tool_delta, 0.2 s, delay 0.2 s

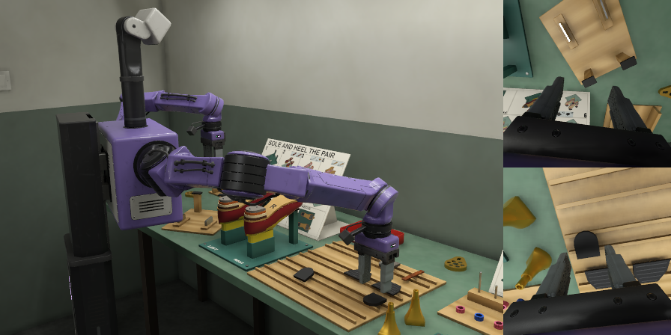R 280 556 1120, 0 100 0, -60 0 80, 53. L -148 411 1786, 0 100 0, -52 0 86, 68. Base. Camera 621, -1 23 97, 100 3 0

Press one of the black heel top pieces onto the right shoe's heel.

R500500534500500501500 L500500500 B500500500
